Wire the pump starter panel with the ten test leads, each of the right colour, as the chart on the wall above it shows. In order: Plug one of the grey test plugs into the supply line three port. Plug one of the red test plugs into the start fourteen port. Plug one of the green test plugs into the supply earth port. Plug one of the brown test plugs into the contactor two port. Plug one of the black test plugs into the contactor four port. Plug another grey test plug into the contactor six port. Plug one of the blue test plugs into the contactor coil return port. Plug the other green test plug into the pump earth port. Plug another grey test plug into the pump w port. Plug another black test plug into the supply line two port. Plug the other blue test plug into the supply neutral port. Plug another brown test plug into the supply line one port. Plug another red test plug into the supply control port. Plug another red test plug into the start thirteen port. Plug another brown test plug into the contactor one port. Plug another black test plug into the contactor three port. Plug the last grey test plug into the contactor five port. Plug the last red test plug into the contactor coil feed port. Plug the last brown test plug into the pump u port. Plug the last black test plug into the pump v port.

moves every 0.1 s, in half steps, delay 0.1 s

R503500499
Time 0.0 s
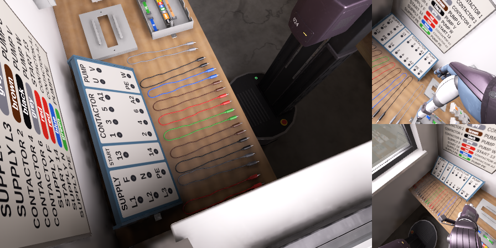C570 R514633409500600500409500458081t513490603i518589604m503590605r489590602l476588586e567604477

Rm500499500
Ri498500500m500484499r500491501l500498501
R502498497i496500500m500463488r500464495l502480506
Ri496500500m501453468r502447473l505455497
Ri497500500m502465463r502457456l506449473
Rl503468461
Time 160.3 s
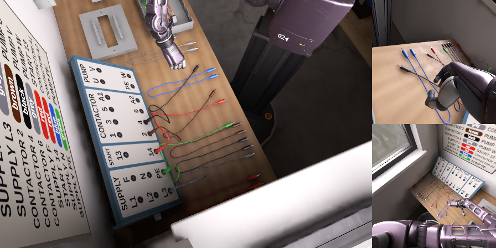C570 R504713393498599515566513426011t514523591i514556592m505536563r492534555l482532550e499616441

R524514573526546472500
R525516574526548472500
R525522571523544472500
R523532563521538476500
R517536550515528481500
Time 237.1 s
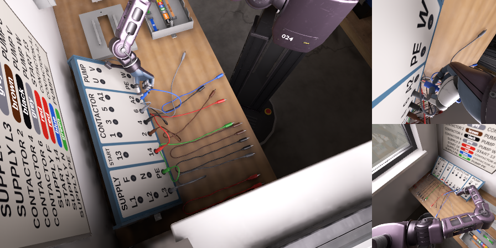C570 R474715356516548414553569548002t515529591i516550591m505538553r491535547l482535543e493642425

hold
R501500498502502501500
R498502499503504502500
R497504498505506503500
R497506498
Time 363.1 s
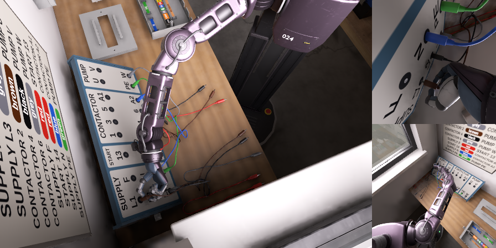C570 R482693259457499410574556463007t515525590i515553592m505536562r492533555l482533550e506648363

Rt499504500i500495500
hold
Ri501495500
Rt500498499i500499499
Rt501510494i502488493m500500499r500500499l500500499
Rt503521487i505480485m500500497r500500497l500500498
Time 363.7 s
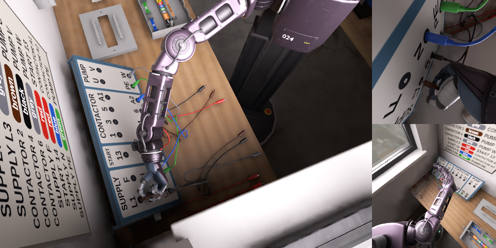C570 R482693259457499410574556463004t514527591i515550592m506536562r492533555l482533550e506648363

R502498501t504526481i506476479l501500498
R497500501503502499500t504526482i506476480m500500497l501500498
R490504501506504499500m500500497r500500498l501500498
R484506499r500500498
R480510501503502499500t504523484i506476481m500500497r500500498l500500498
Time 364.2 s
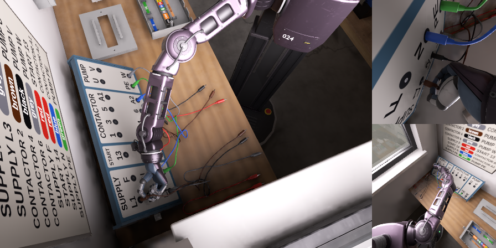C570 R482693259456500410574556464000t514530590i515549592m506536558r492533552l482533547e506647361

R476514501503502499500t505525481i507474478r500500498l500500498
R471516500m500500497r500500498
R467518500r500500498l500500498
R465520498t507523483r500501498
Rt507522484m500501499l500501499
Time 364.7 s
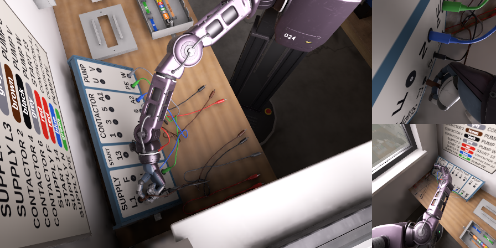C570 R480693259456502410575556464000t511533588i515551592m506536554r492533549l482533545e509649358

R477518499
R492512502
R508506503t508521486m500501499r500501499l500501499
R508504503
R505502503499500502500
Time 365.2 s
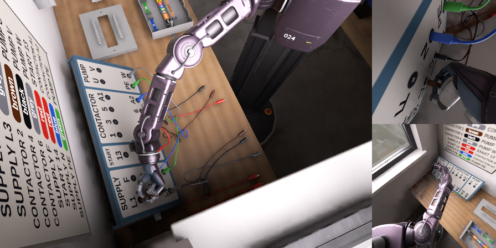C570 R480694259455502411575556464000t511533587i515552592m506538553r492534548l482535543e508648359

hold
Rt507522484r499501499
hold
Rt507520486i507474480m500499501r500501500
R503500502t505511494i504483490m500499504r500500503l500500501
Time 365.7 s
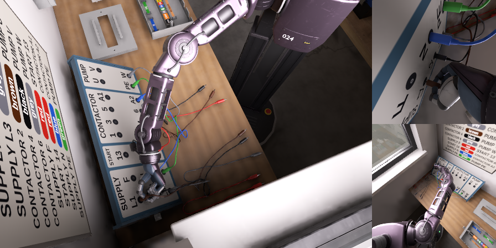C570 R480694259455501411574556463000t511533588i515551592m506538552r491536547l482535543e507648361

R505498503t504498501i501497498m500500506r500498507l500499504
Rt503494502i500503500m500499508r500499505l500498504
R511492505t503494502m500499506l500499504
R525480509496498502500t502495502i500503500r500500502l500499503
R528476512495496504500t500498501m499500502l501500503
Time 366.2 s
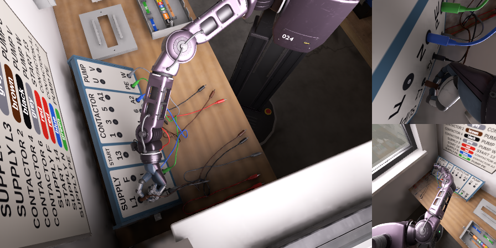C570 R481693259455501411574556463006t515526590i515553592m506536561r492535553l481533547e506647362

R519484508i499500500r500500502
Ri500499500r500500502
Rl500499501
Rr500499502
hold
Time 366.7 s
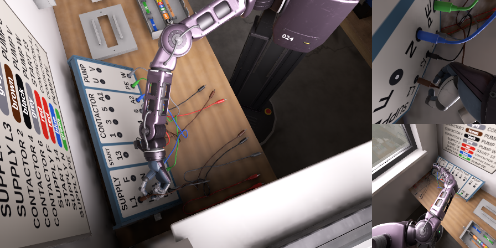C570 R484691260457499410574557464008t515525591i515554592m505536563r492534555l482533550e503646365

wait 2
Rt500505500i500495500r500501500
hold
R503498502i500494500r500500499
Rt500502500i501494500
Rt500502499i501494499
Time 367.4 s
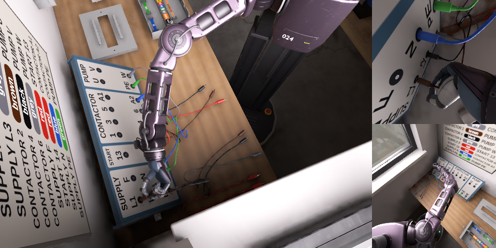C570 R484691260457499410574556464000t515529591i515549592m505536562r492534556l482532550e503646365

Rt500503499i500500499
Rt500503498i501495497
Rt502514491i503484489m501500498r500501498l501501498
Rt504522484i506477481m501500497r500500497
Rt504525480i506475477l501500498
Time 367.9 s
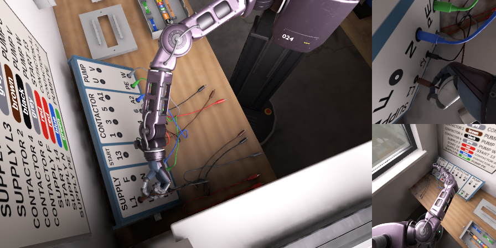C570 R484691260457499410574556464000t515531590i516546592m505536561r492534554l482533549e503646365

R499502502501500498500m500500497r500500498l500500498
R491508499504502498500t504523483i506478481m500500497r500500498l500500498
R485512497504504498500t503519487i504481485r500500498l500500498
R479516498504504498500i505480485m500500497r500500498l500500498
R475520498t504521485i505478483r500500498
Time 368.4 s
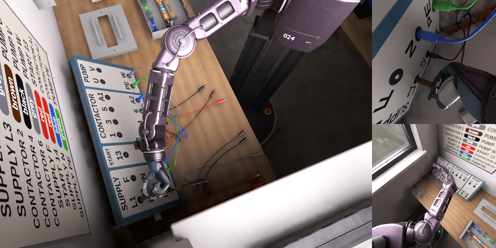C570 R484691260456501410575556464000t513532590i516545592m506536557r492533551l482533546e505646363

R469520499t505523483i506476480m500500497r500500498l501501498
R469522496t506525480i507475477r500501498
R466522497m500501498l500501498
R462524496503504502500
R461524498r500501499
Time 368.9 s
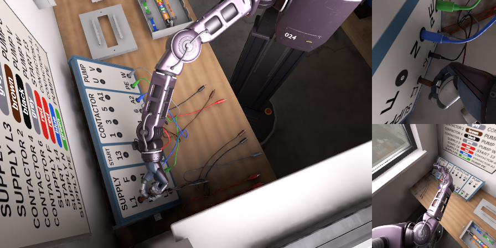C570 R483691260457501410575555464000t513534589i516547591m506537553r492534548l482534544e507648360

R469520499
R487514501
R499510502
Rt506522482r499501499l500501500
R496508502
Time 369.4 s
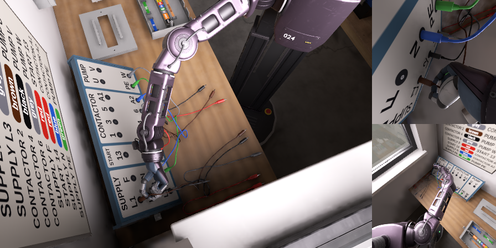C570 R482691260455502411575556464000t513535589i516547591m506537553r492535547l482534543e506646362

hold
hold
R498504503
R501500506t505517488i505479485m500500501r500500501l500499501
R504500505t502504497i501493496m500500505r500499505l501498504
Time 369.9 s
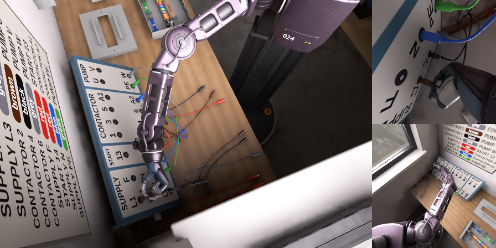C570 R483691260455502411575556464000t513534589i516547591m506537553r491536547l482535543e505646363

Rt501491501i499507500m500499508l500499504
R502498504t501489501i499509500m500499507r500499507l500499503
R505496503t501489501i499510500
R511492509t500495501i499505501m499500502r501499504l500500501
R519490518i500501500r501500503l501500501
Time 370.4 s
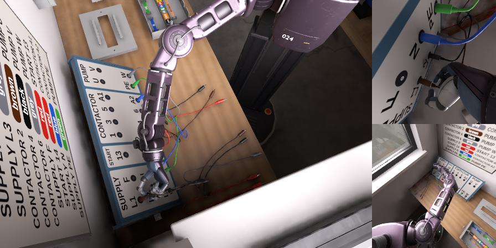C570 R483692261455502411574556464011t515523590i514556591m506536561r491534555l481533547e504645364

R542480530t500501500i500499500l501500501
R570472539l501499502
R594476546
R605490548501500498500r499500499
R604504545508508488500
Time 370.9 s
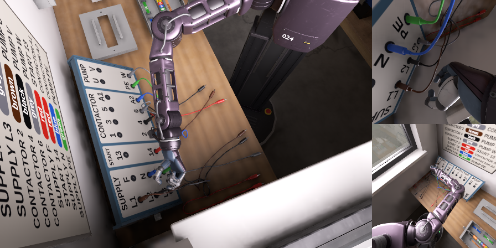C570 R498687269455502411574556464010t515523590i514556592m505536562r492534557l482532550e498648377

R600510537515518477500
R593516530522524467500r500500499
R587520524525528462500
R581524522528530458500
R574524518529532457500
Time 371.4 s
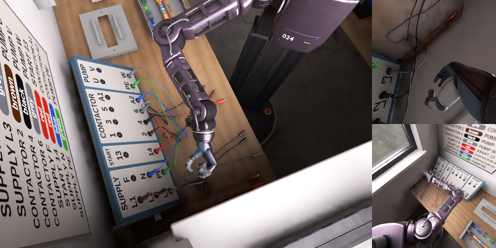C570 R520692278444528422580544458010t515523590i514556592m505536562r492534556l482532550e499660381

R569524515529532457500
R564522511527532456500
R561522509527532456500
R558522507527532456500
R556522506525532454500
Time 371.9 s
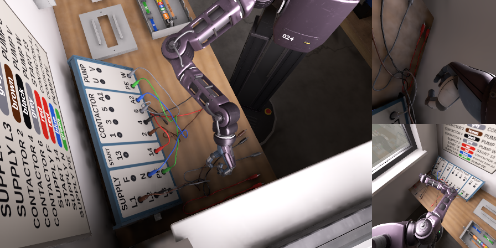C570 R537700282446570454578523442010t515523590i514556592m505536562r492534556l482532550e507666370

R554522505524532453500
R553522504522530452500
R549522501521530454500
R547522502522530452500
R547522502520530451500
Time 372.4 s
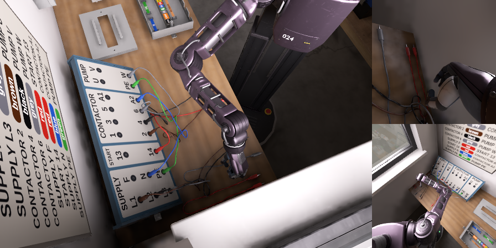C570 R549706284467592479568508427010t515523590i514556592m505536562r492534556l482532550e513671365

R546520499519528450500
R545522496517524449500
R542522494516522446500
R540524493515522445500
R535524490516518443500
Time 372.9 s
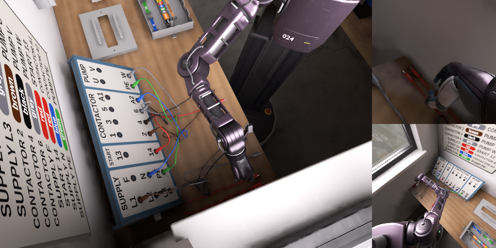C570 R561712283509600498550494414010t515523590i514556592m505536562r492534556l482532550e519677364

R532528488515514445500
R523536487514510449500
R518544488511508457500
R512532493507504476500
hold
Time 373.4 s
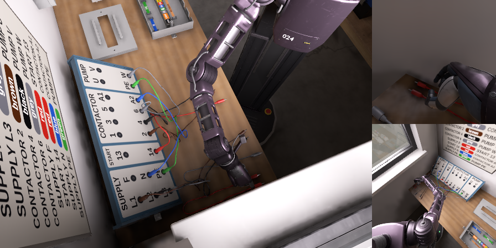C570 R569721281551586508536487408010t515523590i514556592m505536562r492534556l482532550e528686364

R502500501500500500500
hold
hold
R523524505500506500500
R543548511500512500500
R549562513500512500500
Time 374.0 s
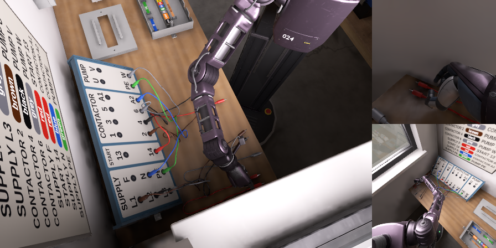C570 R571724281552585507534487407010t515523590i514556592m505536562r492534556l482532550e530688365

R538556508
R523548505
R512536503
R506522502t500505498i501495498m500500499r500500499
R506510499t500503500i500496500m500501500
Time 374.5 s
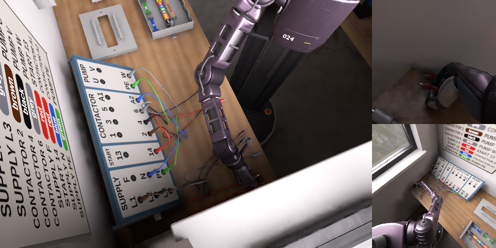C570 R578736283552585504530487406010t515523590i514556592m505536562r492534556l482532550e534693366

R501504498t500507497i501493497m500500499r500500499
R501502498t500500501i500499501m500500501r500500501
Rt500506498i501493497m501500500r500500499l500501499
Rt501509496i502490495m500500497r500500497l500500498
Rt501507497i502492497m500500497l501500498
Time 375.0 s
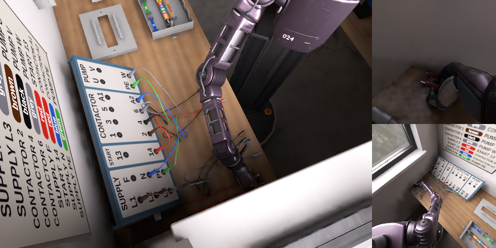C570 R578737282552585504530486406002t515529589i515550590m505536561r492534555l482533549e535693366

Rm500500497l501500498
Rt501508496i501491496m500500497r500500498l501501498
Rt501512494i501488493r500500498l500500498
Rm500500497r500500498l500500498
Rt501514493i501486492r500500498l500500498
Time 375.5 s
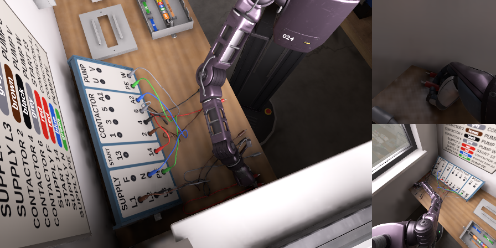C570 R578737282552585504530487406001t515529590i519549591m505536556r492534551l482533546e535693366

Rt502515492m500500498r500500498
Rt503515491i498486491m500501498r500501498
Rt503516490i500484490r500501498l500501499
Ri502483489
Rt503518489i503482488m500501499r500501499
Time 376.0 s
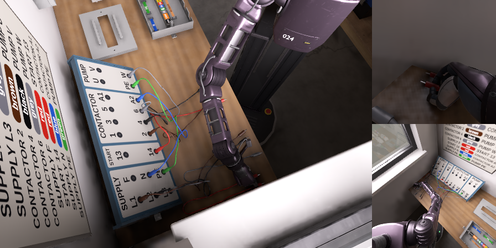C570 R578737282552585504530486406001t514530590i516550592m505537553r492534548l482533544e535693366

R502496501t504521486i504479485l500501499
R501472503t503520487i504481486
R498442506501500503500t503515491i503485490m500500499r499501499
R491418511503492514500t502511494i502488493l500501499
R485408516508484527500t503514492i503486491
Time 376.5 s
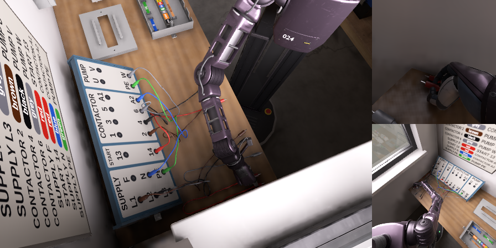C570 R578732283551586504530487406002t514530590i515549592m505538552r492536547l482535543e533692367

R480410520513476538500t503516490i503484488
R478420522516472544500t503519488i502482486m500500501l500500501e465426455
R476430522517466547500t504521486i505480485e467410449
R475438524517464547500t503523484i505479483e471402450
R472444525517462547500t504524483i506478482e477394451
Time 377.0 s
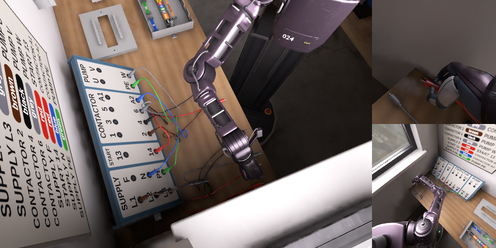C570 R571712288520596521549508413001t515530590i515549592m505538552r491536547l481536543e523676358

R472448525516460544500e487392455
R470452523516458542500t503523483e495394461
R468454522517456540500e502400468
R468456522515454539500e506396473
R467458521515454536500e510394478
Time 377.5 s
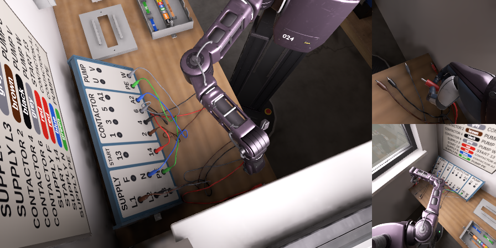C570 R562700294475591532567540437001t516530590i515549592m505538553r491536547l481536543e520650348

R463460523513452535500
R460462524514452533500e515410491
R460460524512448529500e514412497
R458460523510446525500e507418507
R454462522506444521500e495434518
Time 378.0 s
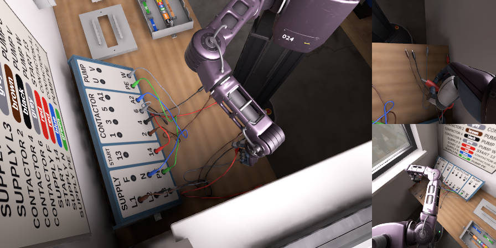C570 R551689299438575522570566472001t516530590i515549592m505538553r491536547l481536543e522626345

R448462521503444517500e486436529
R443464517497444512500t502521485i505479483e474438543
R438464517490444508500t501517489i504482487m500500499r500501499l500500499e460448557
R436466513482446502500t501513493i503486491e441470574
R437468509473448497500t500510494i502488492e428492587
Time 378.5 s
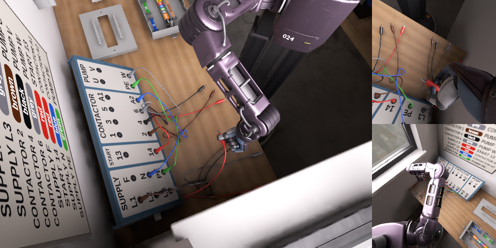C570 R536680302426566487566575505001t515530590i515549592m505538552r491536547l481536543e518611354

R438474502467454492500e425510595
R437478497461458491500t501511494e427522603
R441484492454464489500
R441488487449470490500
R443494484446476491500
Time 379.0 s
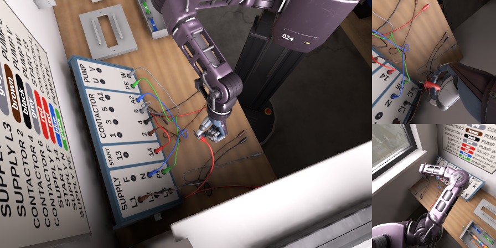C570 R519673300445556438567573507001t513529591i520548591m505538552r491537546l481536542e497616382

R444500480443480491500t504513492m500500501r500499501l501500501
R443506474441484492500t504516491i498486491
R440512468441488492500t505518489i499484489
R439518465443492496500t505520486i500482486
R440524460445496497500t505523483i504479482
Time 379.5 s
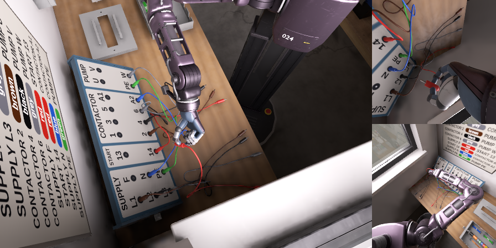C570 R506673294458526413573567485001t514530590i517549592m505538553r491536547l482536543e492627395

R436534455452498500500t504524483i505478482
R429546451462498499500
R424558452477500499500
R426564456
R439558465e519530443
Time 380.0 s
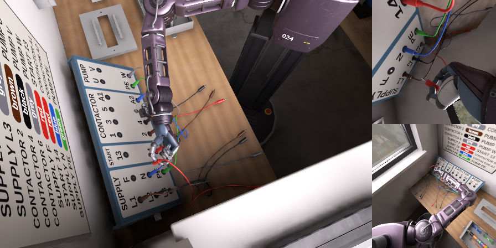C570 R488681283461493408574557464001t516530590i515549592m505538553r491536547l482536543e492645393

R456546473e518528452
R473530487e513520470
R491512496e505508484
hold
hold
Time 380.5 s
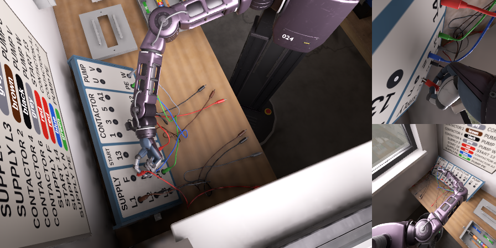C570 R478691277461493408574557464001t516530590i515549592m505538553r491536547l482536543e496650383

hold
hold
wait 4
R501498498
R497498493500502500500
R497498491502502501500
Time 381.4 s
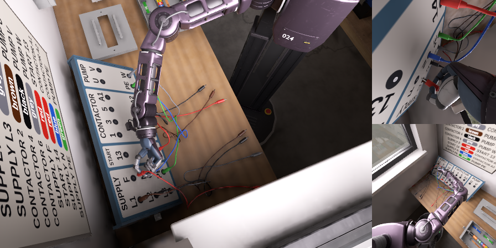C570 R478691277460493408574557463001t516530590i515549592m505538553r491536547l482536543e496650383

R498498489503504502500
R497498491
R496500495
R498500499
R500500500
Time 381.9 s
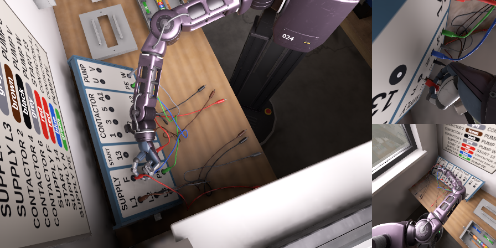C570 R476691275458494409573558463001t516530590i515549592m505538553r491536547l482536543e497649380

R500502500
R500502500
R500502500
R498502499
R498504499t502523483i505478481
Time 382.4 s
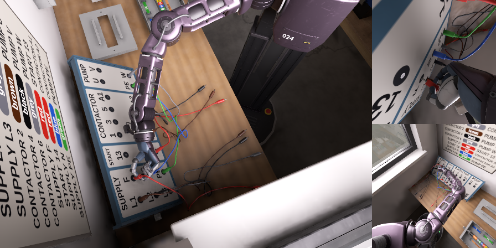C570 R475692274459494409573558463001t515530590i515549592m505538553r491536547l482536543e497650379

R502498501
hold
R502496501
R503498499
hold
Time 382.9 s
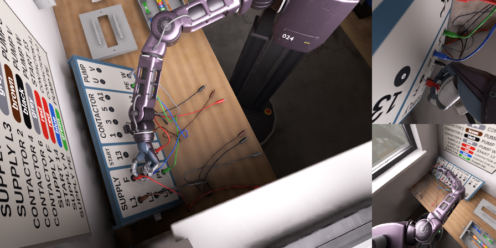C570 R475692274458494409573558463000t514531590i516549592m505538553r491536547l482536543e497650379

hold
hold
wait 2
R502500504503502499500
R503500507504502498500
R503502507504502498500
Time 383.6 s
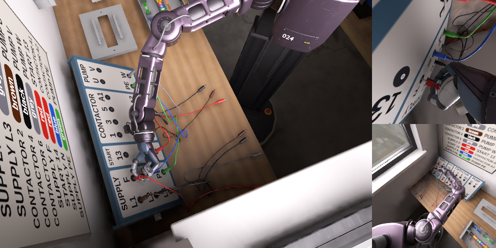C570 R475692275458495410573558463000t514531590i516549592m505538553r491536547l482536543e497649379

R503502507504502498500
R502502508506504499500
R501502510
R500502507503502499500
hold
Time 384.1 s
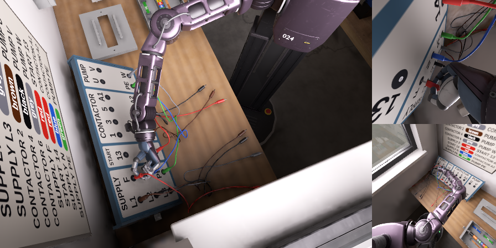C570 R476693275456498410573558463000t513531590i515549592m505538553r491536547l482536543e496648380

hold
hold
hold
hold
Rt506522484i506477480
